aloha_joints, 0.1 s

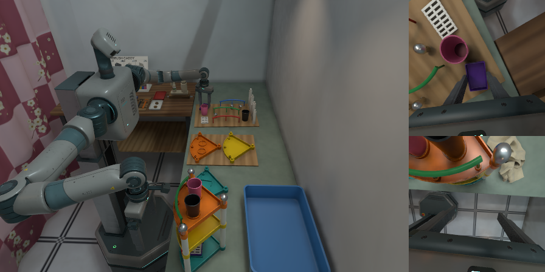R joints 82 96 -71 116 95 -99 21, 383 -580 256, 0 0 -100, 0 -100 0, 128. L joints -10 64 16 95 65 -96 -108, 405 673 32, 0 0 -100, -96 27 0, 57. Torso joints 752. Base. Camera 668 -1091 1031, -12 80 -59, 99 14 -2
[-0.182, 1.119, 0.285, 1.661, 1.131, -1.683, -1.891, 0.45, 1.427, 1.668, -1.245, 2.028, 1.665, -1.730, 0.370, 1.00, 0.752, 0.000, 0.000, 0.000]

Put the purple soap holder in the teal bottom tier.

[-0.194, 1.149, 0.333, 1.698, 1.168, -1.730, -1.866, 0.43, 1.427, 1.668, -1.245, 2.029, 1.665, -1.730, 0.371, 1.00, 0.752, 0.000, 0.000, 0.000]
